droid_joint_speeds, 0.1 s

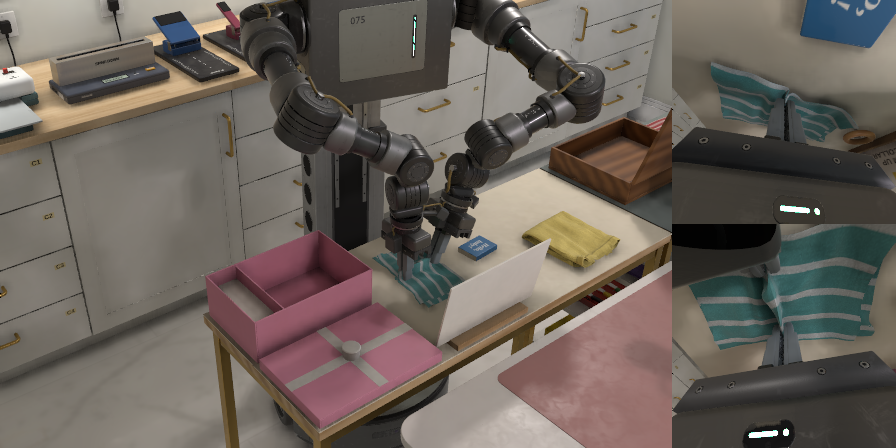R joints 85 10 -118 98 -61 -8 72, 459 -84 14, 0 2 -100, 97 25 0, 3. L joints 76 15 -107 104 -49 -22 95, 439 -5 23, 10 -38 -92, 97 25 0, 3. Torso joints 770. Base. Camera 1747 -742 1053, -79 30 -54, 37 93 -1

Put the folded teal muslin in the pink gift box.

[0.06, 0.01, 0.04, 0.08, -0.05, 0.02, 0.06, 0.96, 0.08, -0.01, -0.04, 0.06, 0.01, 0.01, 0.08, 0.96, 0.000, 0.000, 0.000, 0.00]
